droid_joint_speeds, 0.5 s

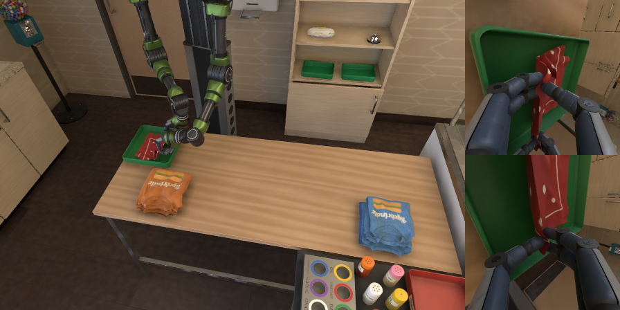R joints -54 4 79 -3 -84 129, 343 5 65, 18 -66 -73, 19 -70 68, 0, tips 0 -6 141, 12 8 144, -12 9 144. L joints 3 0 66 89 -75 66, 472 40 65, 19 -66 -73, 19 -70 68, 0, tips 0 6 141, 12 -8 144, -12 -8 144. Torso joints 788. Base. Camera 1249 950 1190, -58 -36 -73, -47 88 -6

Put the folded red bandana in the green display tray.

[0.05, -0.02, 0.01, 0.08, 0.06, -0.06, 1.00, 0.000, 0.000, 0.000, 0.000, 0.000, 0.000, 0.000, 0.000, 0.000, -0.03, 0.01, 0.01, -0.08, 0.06, 0.05, 1.00, 0.000, 0.000, 0.000, 0.000, 0.000, 0.000, 0.000, 0.000, 0.000, 0.000, 0.000, 0.000, 0.000]
